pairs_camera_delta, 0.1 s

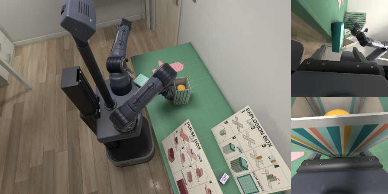R 228 -18 1286, 76 24 60, 16 83 -53, 105. L -114 -175 1437, 74 63 -25, 5 -42 -91, 90. Base. Camera 1154, -6 -53 -85

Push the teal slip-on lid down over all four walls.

R: position x=+0 y=+0 z=+1 rotation rx=+0.0 ry=+0.0 rz=+0.1 grip=-3 | L: position x=+2 y=+13 z=+9 rotation rx=-5.0 ry=+2.7 rz=-4.8 | base forward=+0 left=+0 turn_left=+0.0
